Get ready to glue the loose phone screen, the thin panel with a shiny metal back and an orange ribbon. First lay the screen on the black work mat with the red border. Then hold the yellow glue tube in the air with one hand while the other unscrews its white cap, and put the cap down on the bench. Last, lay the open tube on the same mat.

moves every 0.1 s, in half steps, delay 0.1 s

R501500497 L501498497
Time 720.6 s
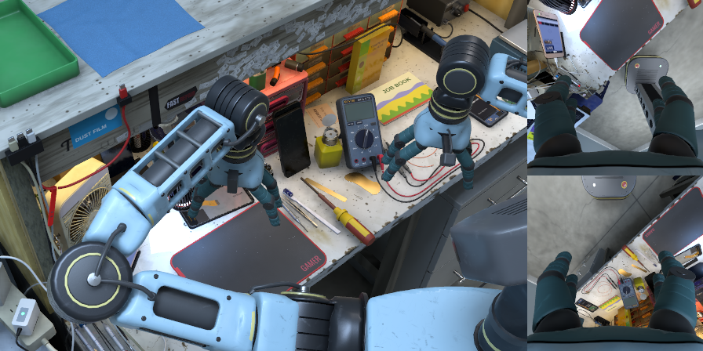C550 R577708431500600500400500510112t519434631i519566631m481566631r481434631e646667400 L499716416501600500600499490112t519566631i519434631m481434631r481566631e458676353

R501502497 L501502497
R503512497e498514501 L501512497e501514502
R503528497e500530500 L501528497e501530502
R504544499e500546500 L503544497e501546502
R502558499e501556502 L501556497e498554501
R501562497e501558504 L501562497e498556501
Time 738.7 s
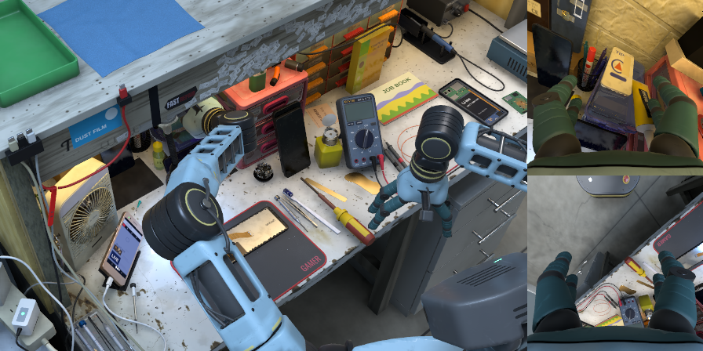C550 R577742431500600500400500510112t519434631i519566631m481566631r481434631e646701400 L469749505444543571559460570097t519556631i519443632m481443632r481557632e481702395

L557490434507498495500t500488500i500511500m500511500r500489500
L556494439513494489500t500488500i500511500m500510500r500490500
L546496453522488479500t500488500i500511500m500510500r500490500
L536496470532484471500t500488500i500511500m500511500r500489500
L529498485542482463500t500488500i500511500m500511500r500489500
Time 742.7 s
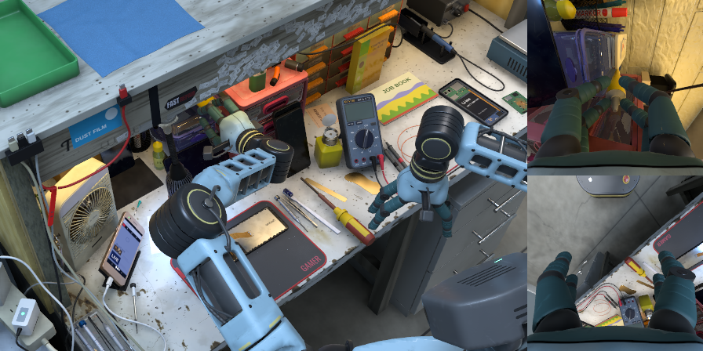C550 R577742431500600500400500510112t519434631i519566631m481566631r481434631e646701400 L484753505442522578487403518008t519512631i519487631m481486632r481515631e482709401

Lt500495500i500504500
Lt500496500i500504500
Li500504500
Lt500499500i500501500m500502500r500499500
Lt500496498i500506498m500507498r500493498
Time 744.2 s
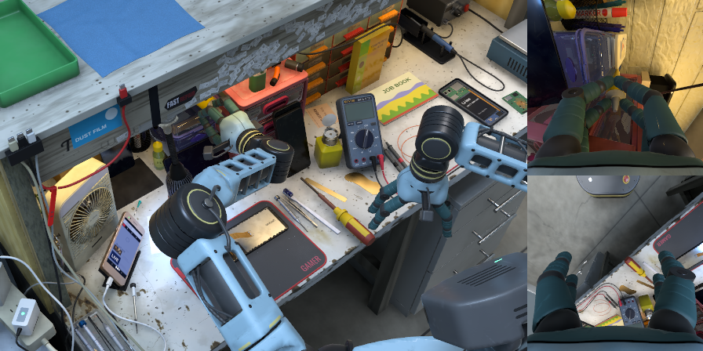C550 R577742431500600500400500510112t519434631i519566631m481566631r481434631e646701400 L484753505442522578487403518000t519505631i519492631m481487631r481514631e482709401

R500500496501504502500t500512500i500488500m500488500r500512500 L533480456
R496502495504510505500 L543480443497500499500
R488506496508520510500t500511500i500489500m500489500r500511500 L551480430495502498500
R479510495512530515500t500510499i500490499m500490499r500510499 L555482420490504495500
R474514493514540520500t500511500i500490500m500490500r500510500 L554482409485506493500
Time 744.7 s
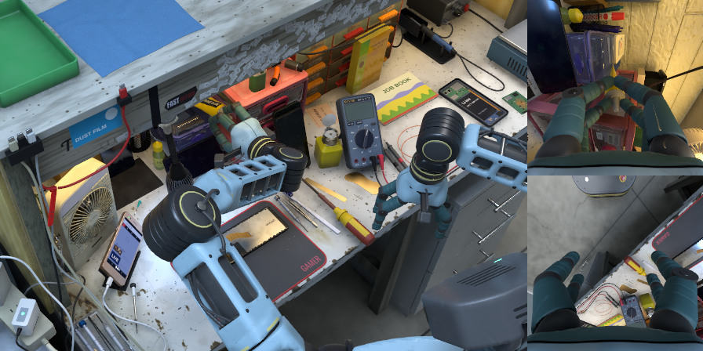C550 R576743431498600502401498515093t519446631i519555632m481555632r481445632e647701400 L491749496442524578486403519000t519505631i519492631m481487631r481514631e480705397

R469516492514546525500t500511500i500489500m500489500r500511500 L554482403476508492500i500503498
R467518493515550529500t500502500i500497500m500497500r500503500e523496493 L552484404467512497500
R467518493514550531500t500511499i500483499m500483499r500517499e524494491 L548484412458520507500
R467518493513548536500t500503500i500496500m500496500r500504500 L544484424451530516500
R470516494512546538500t500501500i500499500m500499500r500501500 L540484436444540527500
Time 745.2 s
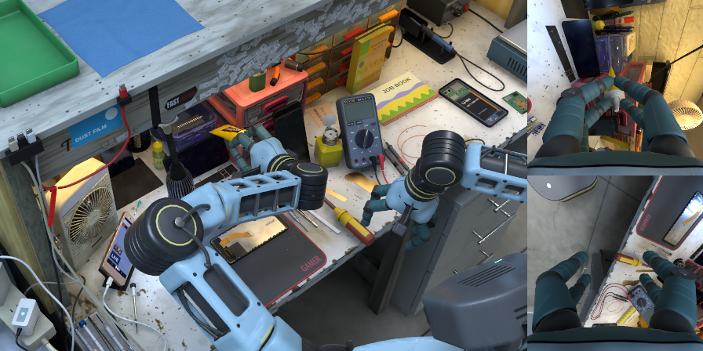C550 R569746430483597516414478545070t519457631i519543631m481543631r481457631e651700398 L502746476449540577486409538000t519505631i519492630m481487631r481515631e474701387

R470514494512546538500t500498500i500502500m500502500r500498500 L540486447440550533500
R471514496511544541500i500501500m500501500r500499500 L538488452440556533500e486492469
R473514495509542541500 L535488457441560531500e485498471
R472514493508540544500 L534490460444562527500e485502478
R474514495507540547500 L534492464445566525500e487506481
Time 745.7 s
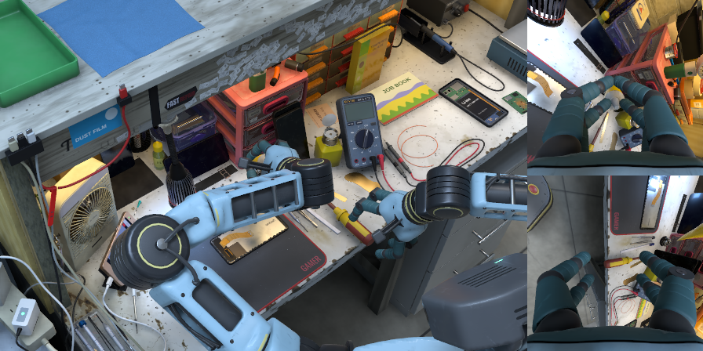C550 R562750430465588533443452567064t519460631i519540631m481540631r481460631e656699397 L510744464465562570525434571000t519505631i519491630m481487631r481515631e470699379

R474512495505538547500 L534494466448570521500
R475512496501536549500 L531498469451574518500
R474512495500534551500 L529500470456576514500
R477514496500534551500 L528502472459578511500
R476514494498532552500 L529504474463580510500
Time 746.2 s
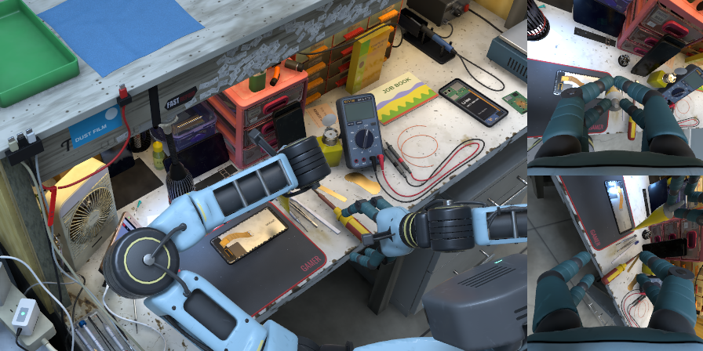C550 R555752430449571548484437576064t519460631i519540631m481540631r481460631e659700397 L518744457486582556570468564000t519505631i519492630m481487631r481514631e467700376

R476514494496530553500e502554527 L527506475466582506500
R477512496495528555500e500570530 L528508477472584504500
R477512496491526557500e503584531 L525508476475586501500
R477512496489524557500e500596530 L525510476478588499500t500498499
R479512495489522555500e496598525 L523508476483588496500i500504499
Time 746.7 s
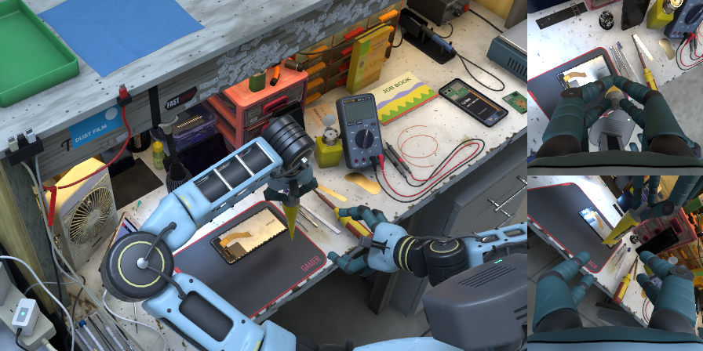C550 R550755430437550559526441577064t519460631i519540631m481540631r481460631e659712402 L524746451510593535597483517000t519505631i519492630m481487631r481514631e466704377

R479514495488520554500e492604520 L523510475489588493500
R483512496490516547500e494606513 L521510475493588492500
R488508496492512535500e496594506 L519510476497584491500
R492504496496508523500e496570501 L516508479498572490500
L513504482501554491500
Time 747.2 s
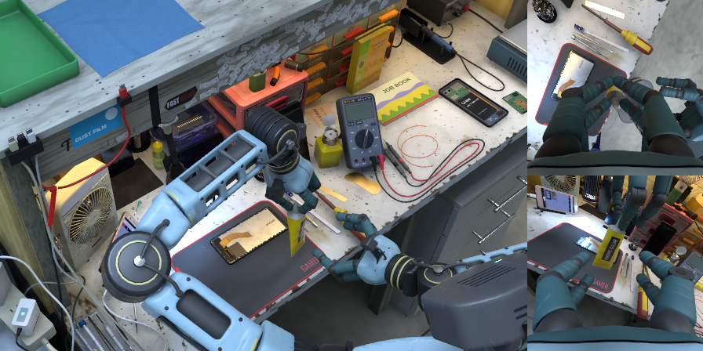C550 R545758429431531565555463575064t519460631i519540631m481540631r481460631e658733406 L529749446530595513587479456000t519505631i519492631m481487631r481514631e465708379

R499500498 L508502486500536496500
hold
hold
hold
hold
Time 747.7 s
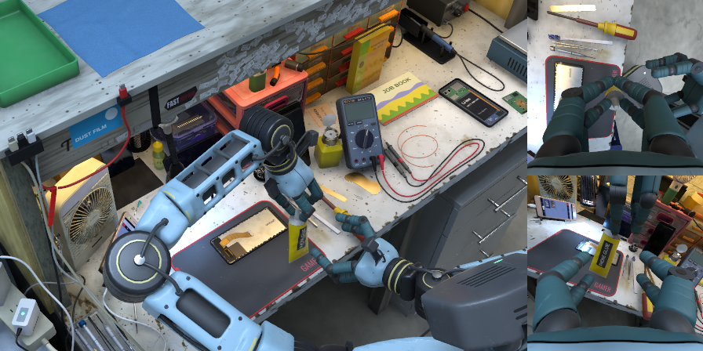C550 R544758429431528566558466574064t519460631i519540631m481540631r481460631e658738406 L530750443536593504571476434000t519505631i519492631m481487631r481514631e465709380

hold
hold
R503498497
hold
hold
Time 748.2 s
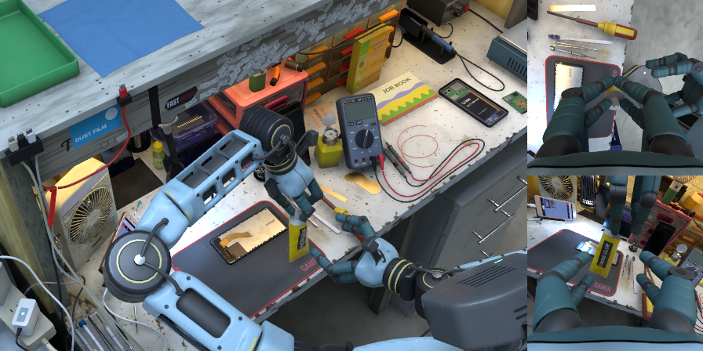C550 R545758429431528566558466574064t519460631i519540631m481540631r481460631e658738406 L530750443535593504572476434000t519505631i519492631m481487631r481514631e465709380

hold
hold
hold
hold
hold
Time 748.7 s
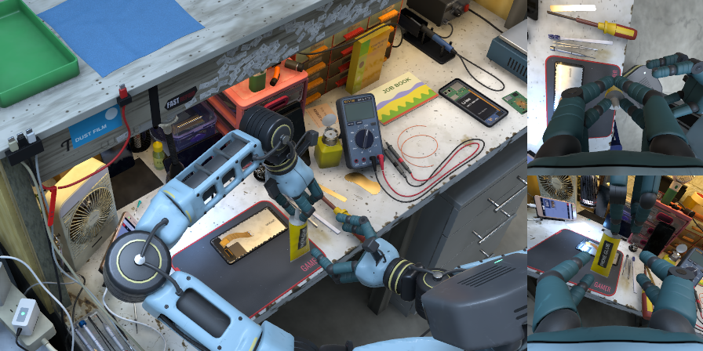C550 R545758429431528566558466574064t519460631i519540631m481540631r481460631e658738406 L530750443535593504572476434000t519505631i519492631m481487631r481514631e465709380

Lt500499499
hold
hold
Lt500498499
hold
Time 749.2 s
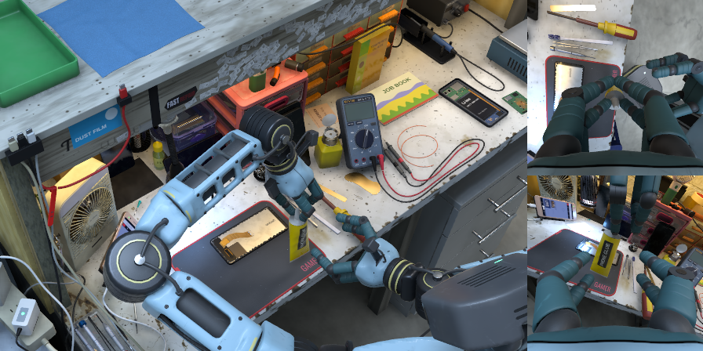C550 R545758429431528566558466574064t519460631i519540631m481540631r481460631e658738406 L530750443535593504572476435000t519505630i519492631m481487631r481514631e465709380

hold
hold
hold
R497500499498502505500t500503500i500497500m500497500r500503500
R490502502495506508500t500507500i500490499m500490499r500510499e487534500
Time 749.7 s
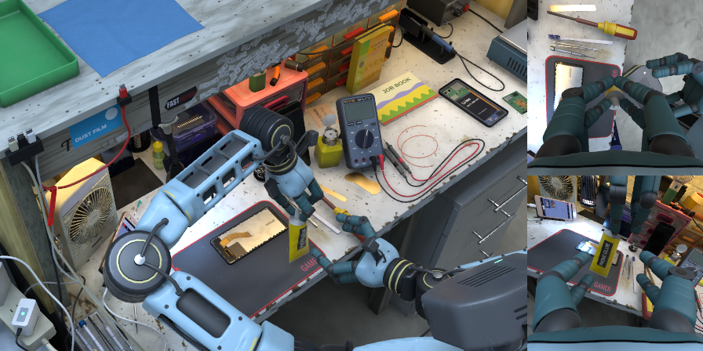C550 R545758429431528566558466574064t519460631i519540631m481540631r481460631e658738406 L530750443535593504572476434000t519505630i519492631m481487631r481514631e465709380

R480506503492510518500t500503500i500496500m500496500r500504500e476562498
R472510506488514524500t500499500i500502500m500502500r500498500e463588492
R465514509484518532500i500505500m500505500r500495500e454602485
R462516512483520534500e447606477
R461516517485518529500e445594473
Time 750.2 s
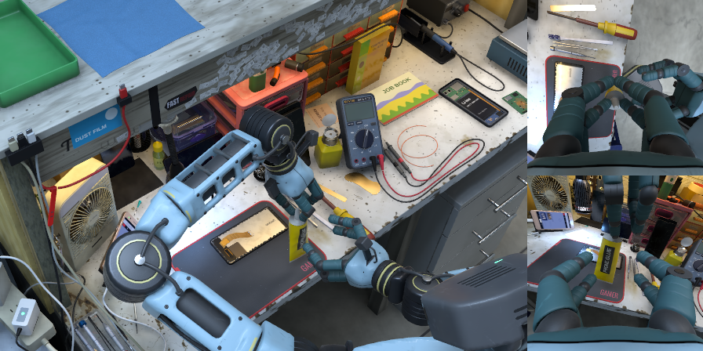C550 R540759431432524570567480572059t519462631i519537631m481537631r481463631e652751405 L530750443535593504572476435000t519505630i519492631m481487631r481514631e465709380

R463512520489514523500t500499500e449580472
R468510523495508515500e459556477
R474508522e470538481
R483504517e480524486
R489502511t500505500i500495500m500495500r500505500e485518489
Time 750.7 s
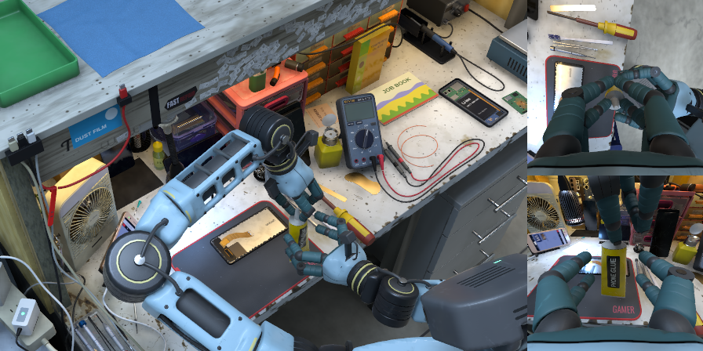C550 R532762436436520574575496566062t519461631i519539631m481539631r481461631e642767400 L530750443535593504572476434000t519505630i519492631m481487631r481514631e465709380

Re493512492
Rt500505500i500495500m500495500r500505500
Rt500505500i500495500m500495500r500505500
Rt500505500i500495500m500495500r500505500
Rt500505500i500495500m500495500r500505500
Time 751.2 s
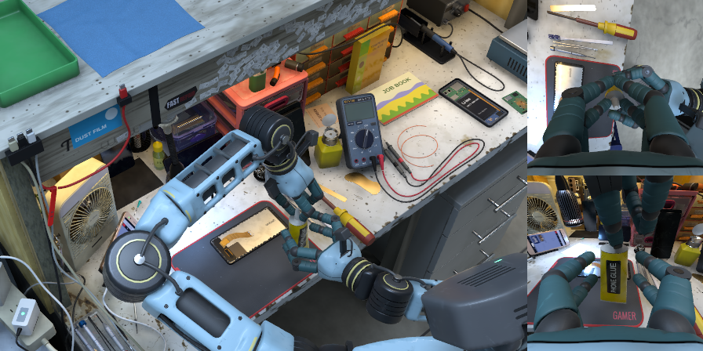C550 R530763437436519574575497566051t519467631i519534631m481534631r481466631e640769399 L530750443535593504572476435000t519505630i519492631m481487631r481514631e465709380

Rt500505500i500495500m500495500r500505500
Rt500505500i500495500m500495500r500505500
Rt500505500i500495500m500495500r500505500
Rt500505500i500495500m500495500r500505500
Rt500505500i500495500m500499500r500501500
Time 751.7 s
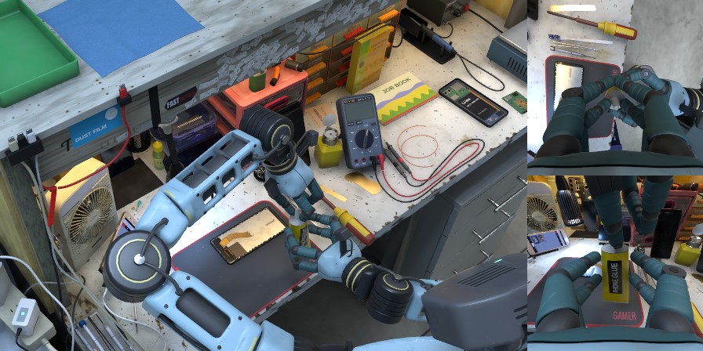C550 R530763437436519574575497566037t519474631i519527631m481528631r481472631e640769399 L530750443535593504572476435000t519505630i519492631m481487631r481514631e465709380

Rt500499500i500495500
Rt500502499i500497499m500496499r500504499
Rt500507498i500490497m500487497r500512497
Rt500513496i500483494m500481494r500520494
Rt500514496i500480493m500479493r500521493
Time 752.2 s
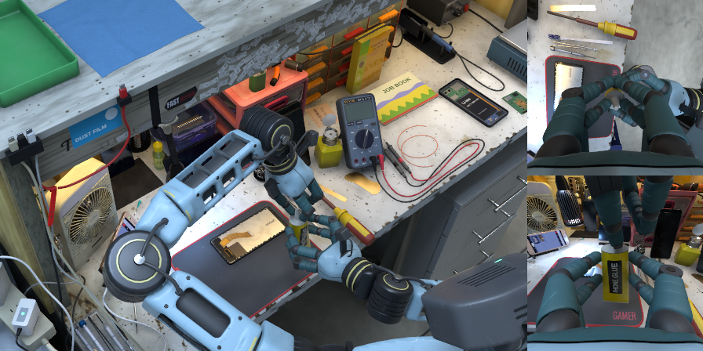C550 R530763437436519574575497566032t519476631i519524631m481526631r481474631e640769399 L530750443535593504572476435000t519505630i519492631m481487631r481514631e465709380

hold
Rr500519494
hold
hold
L500498500495480504500t500497499
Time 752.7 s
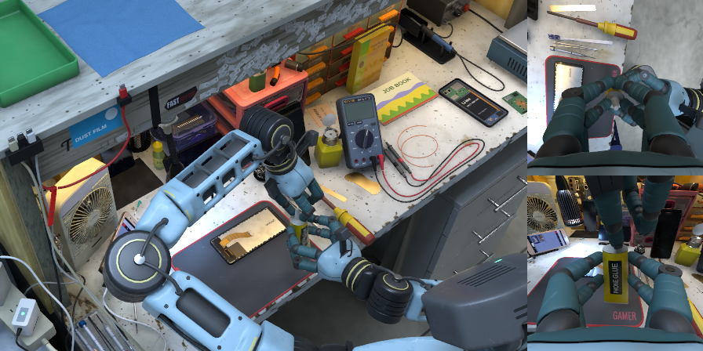C550 R530763437436519574575496566027t519479630i519522631m481525631r481477630e640769399 L530750443535593504572476435000t519505630i519492631m481487631r481514631e465709380

L496500501490456508500
L493500503481422513500e510482503
L491502503476398515500e517474506
L488502502470382518500t500498499e522466509
L485502499468376518500e527460509
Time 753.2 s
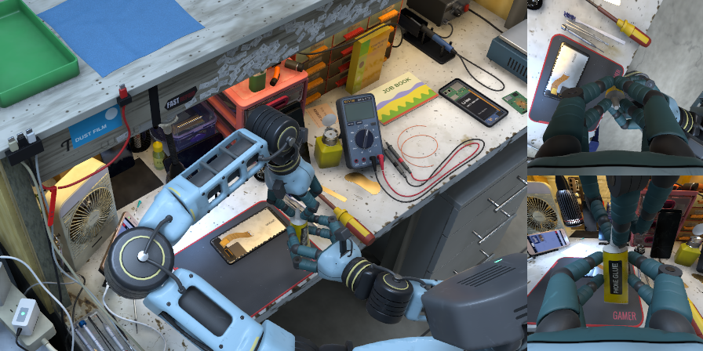C550 R530763437436519574575497566027t519479630i519522631m481525631r481477630e640769399 L529750444527596507592476469000t519505630i519492631m481487631r481514631e466706381

L485502495470374516500e529460508
L485502493469374514500e528464507
L485500489470374511500e525468504
L488500485471374509500
L490498485476374509500
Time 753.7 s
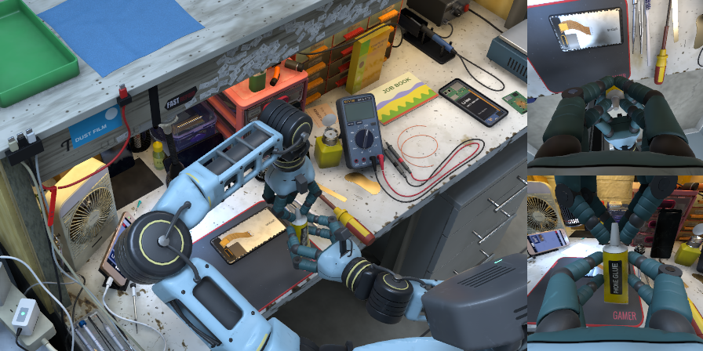C550 R530763437436519574575497566027t519479630i519522631m481525631r481477630e640769399 L525751443512599501579490560000t519505630i519492631m481487631r481514631e472698382

L493498481476372511500
L497496480480372514500
L501496478480372516500e526466497
L505496479480374516500e522478501
L508496480480372516500e515490507
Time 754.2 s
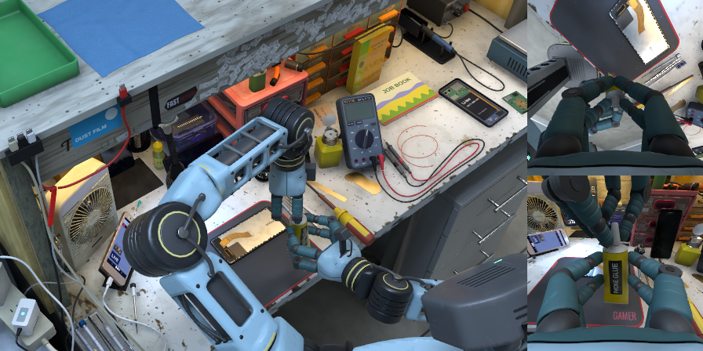C550 R530763437436519574575496566027t519479630i519522631m481525631r481477630e640769399 L523751440507599492497508600000t519505630i519492631m481487631r481514630e477691380

L511496483480372516500e511498511
L514494486480372516500e507502514
L517494487480372516500e507502514
L520494490480372516500r500496499e506504515
L521494494480372516500e504506516
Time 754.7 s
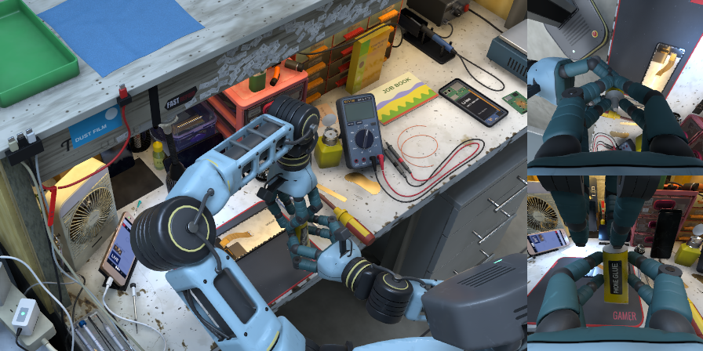C550 R530763437436519574575496566027t519479630i519522631m481525631r481477630e640769399 L525750436507598483416515553000t519505630i519492631m481487631r481514630e479690382

L520496497480374516500e505504513
L520496501480372514500e513494506
L518496504480376514500e519484499
L515496505483394513500e520480497
L513496506487418511500e516482498
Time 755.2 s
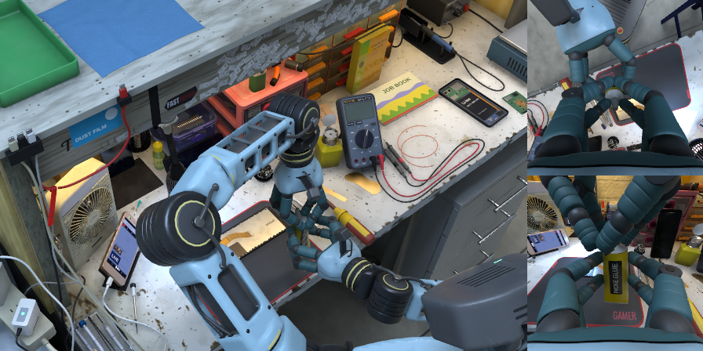C550 R530763437436519574575496566027t519479630i519522631m481525631r481477630e640769399 L530749436514596478408505460000t519505630i519492631m481487631r481514631e481689383

L507498502494450507500e510490498
L504500500497476503500
hold
L501498497
hold
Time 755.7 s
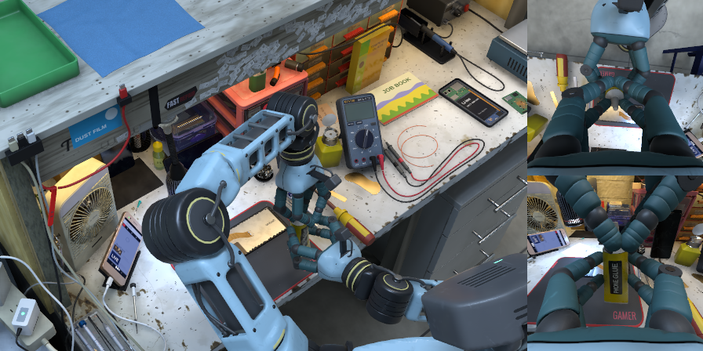C550 R530763437436519574575496566027t519479630i519522631m481525631r481477630e640769399 L531749437518596478430497429000t519505630i519492631m481487631r481514631e484687383

hold
Li500503498
Rt500508498i500486495m500485496r500513497 Lt500500499i500501499m500504499r500497499
Rt500506499i500489497m500489498r500510498 Lt500507501i500495500m500500499r500501500
Rt500504499i500491497m500491498r500507498 Lt500514501i500489501m500495500r500505500
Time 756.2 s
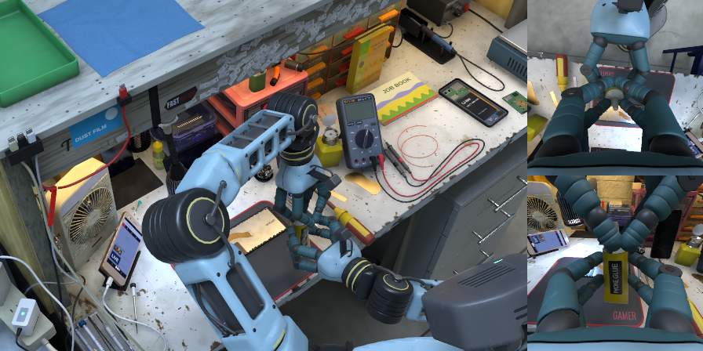C550 R530763437436519574575496566027t519479630i519522631m481525631r481477630e640769399 L531749437518596478429497429000t519505630i519492630m481487631r481514631e484687383

Rt500503499i500493498m500493498r500506498 Lt500515501i500488501m500493500r500506500
Ri500495499m500494499r500506499 Lt500510500
Rt500503499i500495499m500495499r500505499
Ri500496499
Rt500502500m500495499r500505499
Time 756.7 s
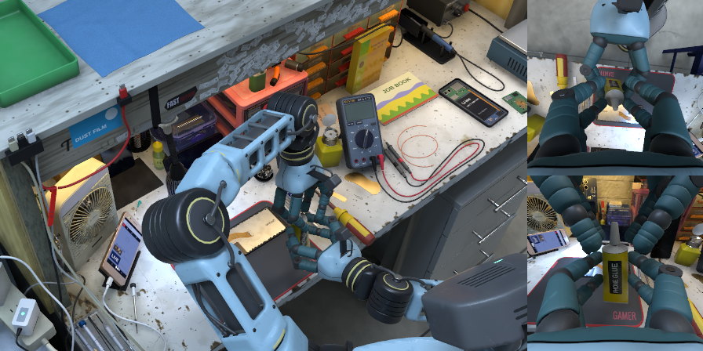C550 R530763437436519574575497566030t519477631i519523631m481525631r481475631e640769399 L531749437518596478429497429024t519521631i519480631m481480631r481519631e484687383

Ri500496499r500504499 L501498497501512497500t500499500i500501500
Rm500495499 L498498494507532495500i500501500
Ri500496499m500496499 L493500492512564491500
L489500489517596487500
Ri500497499 L486500490519618482500
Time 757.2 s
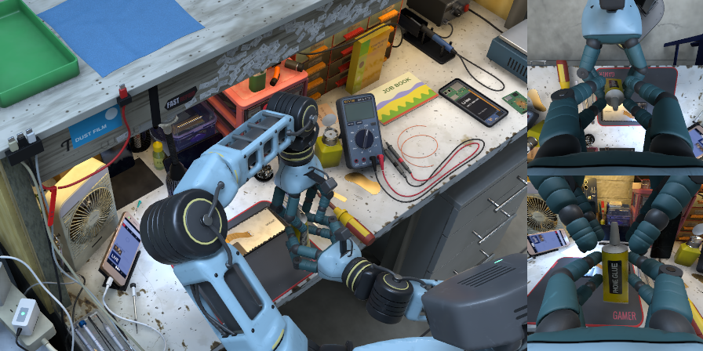C550 R531763437436519574575497566031t519477631i519523631m481526631r481474631e640769399 L530749437517596478419501442024t519520631i519480631m481480631r481520631e482688383

L483500494521630482500e471536509
L482502498520632480500e471538509
Ri500496499 L481502501521634482500e474536510
L482502504519634482500e480530510
L484502508519634482500e485528510
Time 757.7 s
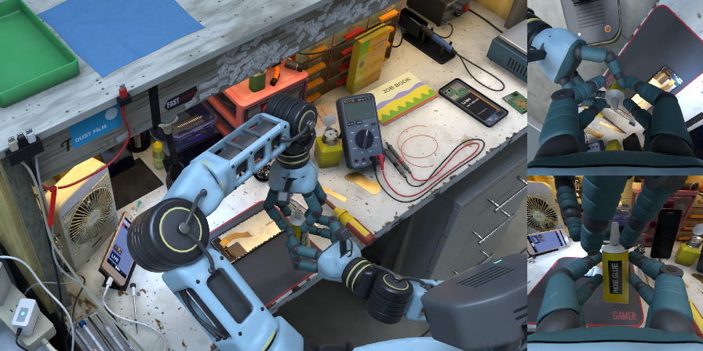C550 R530763437436519574575497566031t519477631i519524631m481526631r481474631e640769399 L526750436511598481407517532023t519520631i519480631m481480631r481520631e476695384

L487502511519634482500e487526511
L491502516519634482500e489524511
L496502517519634482500e492522512
L498502518520634484500e493522511
L502500516520632484500e493522509
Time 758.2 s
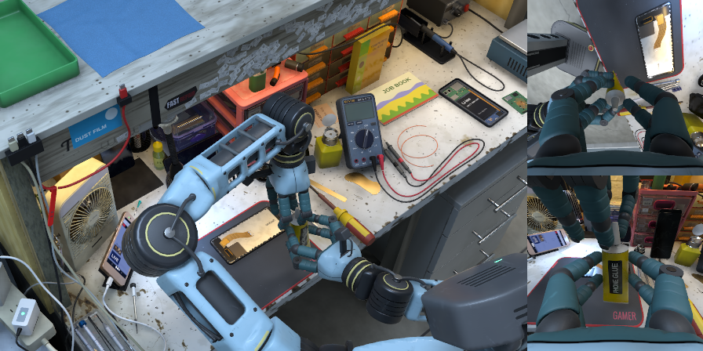C550 R530763437436519574575497566031t519477631i519524631m481526631r481474631e640769399 L523750439507599486480515597023t519520631i519480631m481480631r481520631e473700386

L506500517522632483500e495520510
L510498515522634483500e495520508
L514498514522634483500e495520508
L517496511522634483500e494520507
L520496508522634483500e495518508
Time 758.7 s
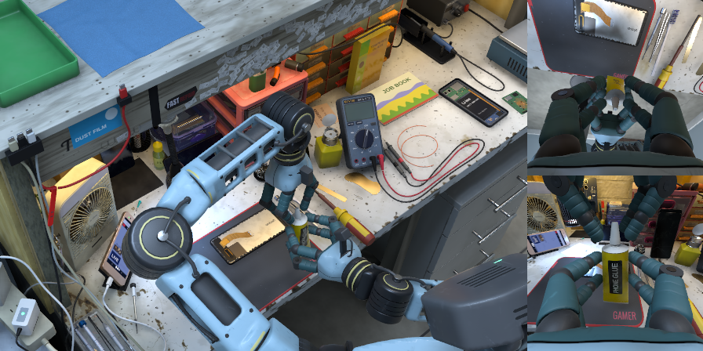C550 R530763437436519574575497566031t519477631i519524631m481526631r481474631e640769399 L524751443509599494572498569023t519520631i519480631m481480631r481520631e472705387

L520496503522634483500e494518507
L522496501522634483500e494520507
L522496496522634483500e499508503
L521496492522634483500e501502502
L519494487522634483500
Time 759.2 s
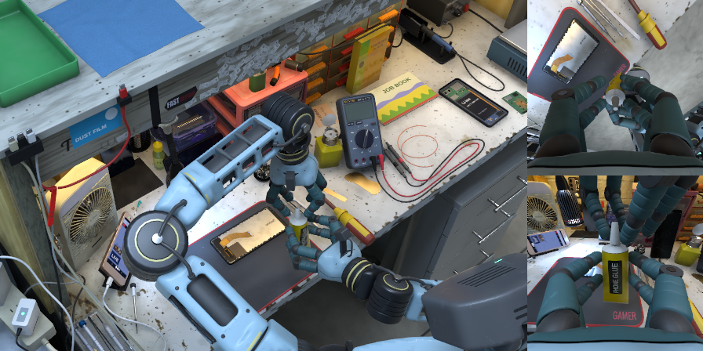C550 R530763437436519574575497566031t519477631i519524631m481526631r481474631e640769399 L529750445517598496595482475023t519520631i519480631m481480631r481520631e471708389

L515494484519634482500e500500500
L513494482519634482500
L510494481520634484500
L508494480520622484500e503498501
L504496482515600488500
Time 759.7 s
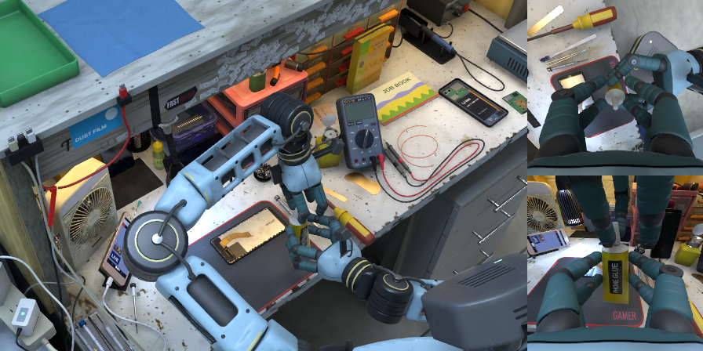C550 R530763437436519574575497566031t519477631i519524631m481526631r481474631e640769399 L532749442523597490527484405023t519520631i519480631m481480631r481520631e471708389

L501496487512568491500
L502498493505538496500
hold
hold
L501498497500500500500
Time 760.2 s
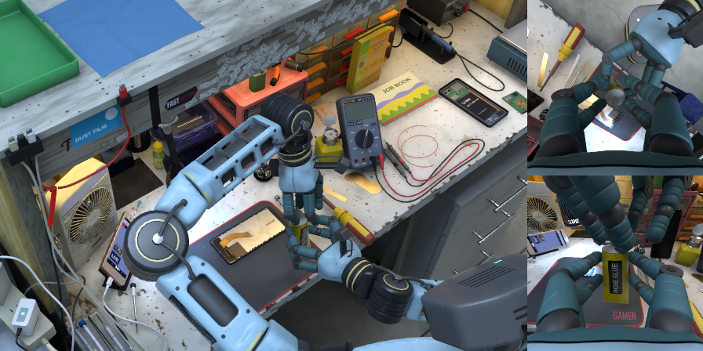C550 R530763437436519574575497566031t519477631i519524631m481526631r481474631e640770399 L532749439523596486478491403023t519520631i519480631m481480631r481520631e471708389

hold
Lt500495500i500506500m500505500r500496500
hold
Lt500495500r500496500
Lt500495500i500506500m500505500r500496500
